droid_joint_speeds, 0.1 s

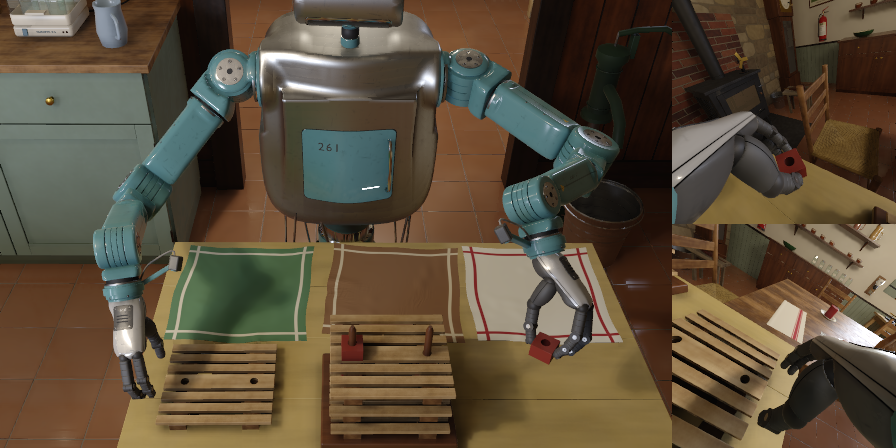R joints 50 38 -19 83 46 -73 18, 637 -337 849, 1 22 -98, 100 -6 0, 68, tips 15 6 124, 21 89 125, 4 89 125. L joints 85 46 -64 92 38 -81 104, 685 298 976, 41 -29 -87, -59 -80 -1, 29, tips 15 -23 124, 21 -67 125, 5 -68 125. Torso joints 228. Base. Camera 1398 -28 1779, -78 0 -62, 0 100 0

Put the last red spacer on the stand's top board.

[0.00, 0.00, 0.00, 0.01, 0.00, 0.00, 0.00, 0.28, 0.000, 0.000, 0.000, 0.000, 0.000, 0.000, 0.000, 0.000, 0.000, 0.01, 0.10, 0.07, 0.17, 0.27, 0.22, -0.48, 0.85, 0.000, 0.000, 0.000, 0.000, 0.000, 0.000, 0.000, 0.000, 0.000, 0.000, 0.000, 0.000, 0.00]
